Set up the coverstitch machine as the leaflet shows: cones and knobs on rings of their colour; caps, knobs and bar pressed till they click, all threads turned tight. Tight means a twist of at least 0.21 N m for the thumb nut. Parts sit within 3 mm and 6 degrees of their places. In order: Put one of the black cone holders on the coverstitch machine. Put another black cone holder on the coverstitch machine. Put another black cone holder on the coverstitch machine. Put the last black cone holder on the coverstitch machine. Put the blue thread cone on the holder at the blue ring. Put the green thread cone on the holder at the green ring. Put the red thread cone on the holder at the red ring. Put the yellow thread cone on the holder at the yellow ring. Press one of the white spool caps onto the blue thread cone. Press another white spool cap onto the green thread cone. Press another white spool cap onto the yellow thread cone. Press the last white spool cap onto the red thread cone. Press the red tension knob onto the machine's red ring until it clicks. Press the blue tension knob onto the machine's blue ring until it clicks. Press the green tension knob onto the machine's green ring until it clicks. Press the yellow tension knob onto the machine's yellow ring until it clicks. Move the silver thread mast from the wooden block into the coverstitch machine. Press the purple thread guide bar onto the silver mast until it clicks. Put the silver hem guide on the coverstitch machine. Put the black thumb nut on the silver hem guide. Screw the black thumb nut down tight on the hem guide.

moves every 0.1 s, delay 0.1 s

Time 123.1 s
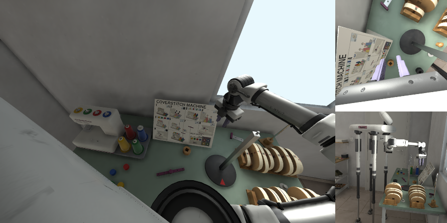C546 R572614339507600504541500409031e595552251 E529546

R535517478499519500500
R535516479500519500500
R534516479500519500500
R532516480500519500500
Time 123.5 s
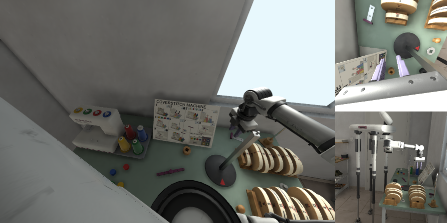C546 R590622328507600501510500401031e596556237 E529546

R529514482500519500500
R526512484500519500500
R522510487500519500500
R518509489500519500500
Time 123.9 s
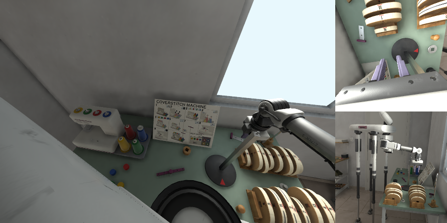C546 R602628320507600499481500402031e596558231 E529546

R517508490500518501500
R517508489500519501500
R518509488500519500500
R519510488500519500500
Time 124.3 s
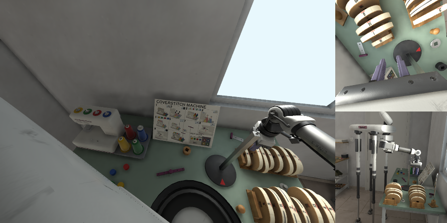C546 R610632315505600498454500411031e596559228 E529546

R522511486500519500500e500509492
R525512484500519500500
R528514483500518500500
R530515482500518500500
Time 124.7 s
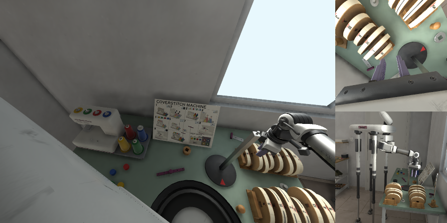C546 R620637309504600496431500428031e596563225 E529546

R531516481500519500500
R531515480500519500500
R532516480500519500500
R533517480500519500500
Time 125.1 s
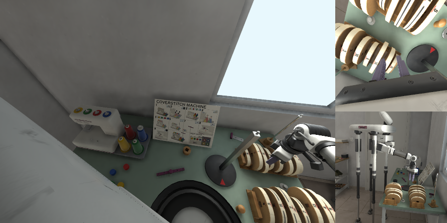C546 R634644300503600496413500451031e596567222 E529546

R533517479500519500500
R533517480500519500500
R533517480500519500500
R532518480499518500500
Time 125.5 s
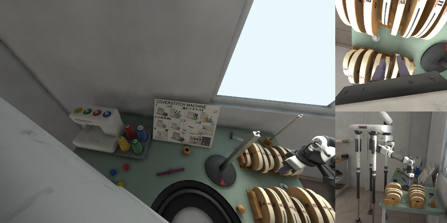C546 R648651291501600495402500478031e596573223 E529546

R530517482499518499500
R525515484500517499500
R517511489500512499500
R509506494500508500500
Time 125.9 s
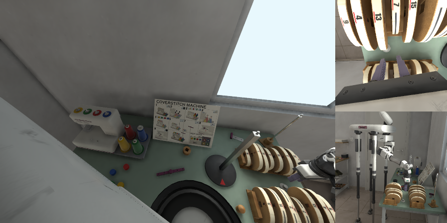C546 R660658283499600495400500504031e597578226 E529546

R504503498500504500500
R502501499
hold
hold
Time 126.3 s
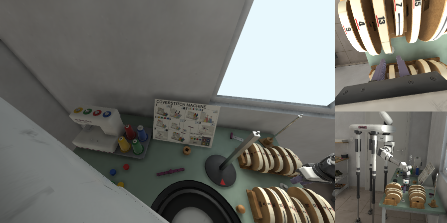C546 R662659282499600495400500509031e597579227 E529546

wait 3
R503509500500501500500
R505519500
R503526501
R501528501
